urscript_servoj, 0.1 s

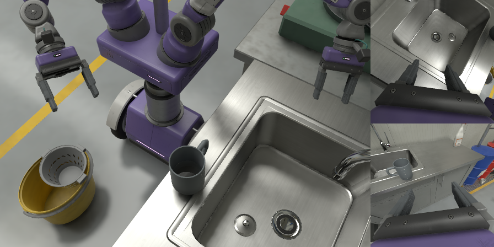R joints -16 24 12 105 60 19 74, 495 129 363, 41 79 -45, 91 -37 18, 94. L joints 87 1 -12 91 39 66 89, 88 649 311, 51 19 -84, 39 -92 2, 65. Torso joints 147. Camera 771 638 1040, -45 -30 -84, -56 83 0
servoj([-0.2846, 0.4117, 0.2050, 1.8408, 1.0393, 0.3308, 1.2882]) # right
rq_move(0) # right
servoj([1.5237, 0.0130, -0.2150, 1.5890, 0.6877, 1.1579, 1.5463]) # left
rq_move(79) # left
set_torso([0.147])

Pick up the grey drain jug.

servoj([-0.4226, 0.4670, 0.2625, 1.7877, 1.1303, 0.0297, 1.3475]) # right
servoj([1.4927, 0.1436, -0.2086, 1.2817, 0.4897, 1.3069, 1.6867]) # left
rq_move(93) # left
